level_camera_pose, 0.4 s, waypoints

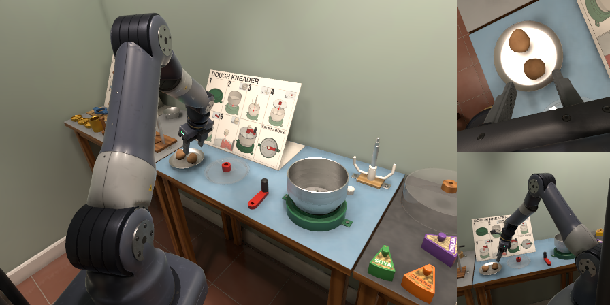R -185 530 915, -28 90 32, 74 -1 67, 55. Base. Camera 1390, -6 53 85, 99 11 0
R454632479472590532574499567055 B500500500

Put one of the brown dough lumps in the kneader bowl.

R451646483
